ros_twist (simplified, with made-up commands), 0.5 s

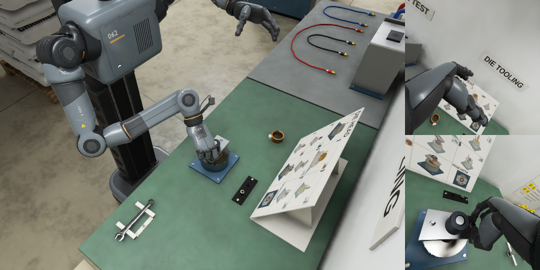R 478 -44 92, 1 1 -100, 90 -43 1, 0, tips 14 37 106, 25 57 108, 6 43 68, -13 40 60. L 468 228 445, 61 -75 -27, -78 -62 -3, 96, tips 17 13 122, 29 -106 123, 6 -107 125, -18 -107 121. Base. Camera 871 -519 918, -43 49 -76, 78 63 -3

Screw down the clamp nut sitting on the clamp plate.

right_twist: {linear: {x: 0.003, y: 0.000, z: 0.000}, angular: {x: 0.00, y: 0.00, z: 0.71}}
right_gripper: {position: 0.002}
right_thumb: {thumb_x: -0.005, thumb_y: -0.021, thumb_z: 0.008}
right_index: {index_x: 0.001, index_y: 0.018, index_z: 0.009}
right_middle: {middle_x: 0.000, middle_y: 0.000, middle_z: 0.004}
right_ring: {ring_x: 0.000, ring_y: 0.000, ring_z: 0.002}
left_twist: {linear: {x: 0.000, y: 0.000, z: 0.000}, angular: {x: 0.00, y: 0.00, z: 0.00}}
left_gripper: {position: 0.096}
left_thumb: {thumb_x: 0.000, thumb_y: 0.000, thumb_z: 0.000}
left_index: {index_x: 0.000, index_y: 0.000, index_z: 0.000}
left_middle: {middle_x: 0.000, middle_y: 0.000, middle_z: 0.000}
left_ring: {ring_x: 0.000, ring_y: 0.000, ring_z: 0.000}
cmd_vel: {linear: {x: 0.000, y: 0.000}, angular: {z: 0.000}}
